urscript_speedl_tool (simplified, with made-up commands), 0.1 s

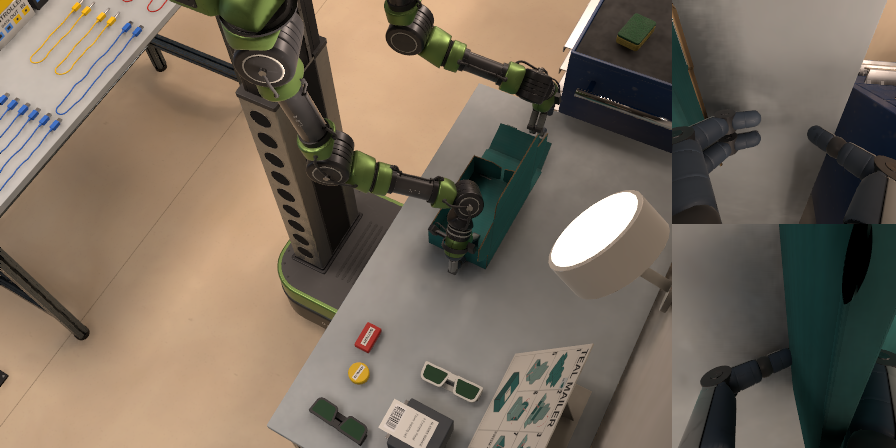R 110 1830 905, 13 99 5, 53 -11 84, 4, tips 0 1 127, 12 22 129, -12 22 129. L 367 1802 1306, 9 99 -6, 53 1 85, 45, tips 0 32 130, 12 -30 131, -12 -30 131. Base. Camera 1832, -10 86 49, 99 12 0

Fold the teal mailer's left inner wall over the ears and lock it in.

right: speedl(in_tool([0.000, 0.000, 0.000, 0.00, 0.00, 0.00]), a=5)
right: rq_move(255)
right: set_thumb([0.000, 0.000, 0.000])
right: set_index([0.000, 0.000, 0.000])
right: set_middle([0.000, 0.000, 0.000])
left: speedl(in_tool([0.000, 0.000, 0.000, 0.00, 0.00, 0.00]), a=5)
left: rq_move(163)
left: set_thumb([0.000, 0.000, 0.000])
left: set_index([0.000, 0.000, 0.000])
left: set_middle([0.000, 0.000, 0.000])
set_base([0.000, 0.000, 0.00])
